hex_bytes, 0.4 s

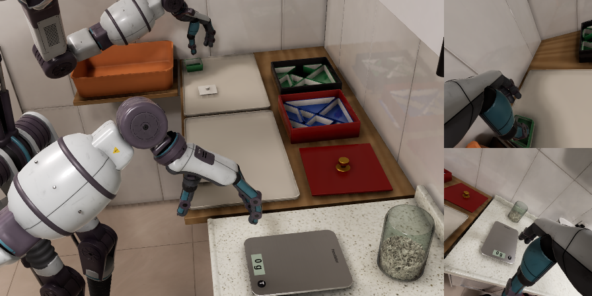R -49 661 717, 0 100 0, 99 0 -10, 119, tips 21 -14 152, 30 130 154, 6 130 154. L -128 762 1765, 1 100 -1, -62 0 -78, 65, tips 21 -15 153, 34 -101 155, 9 -101 155. Base. Camera 864, -4 58 81, 100 6 0

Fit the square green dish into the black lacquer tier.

8008008008008008000008008008008008008008008008006FE8668D380A80D1DA4B17FF8428018007C17FF8007C1800800800800
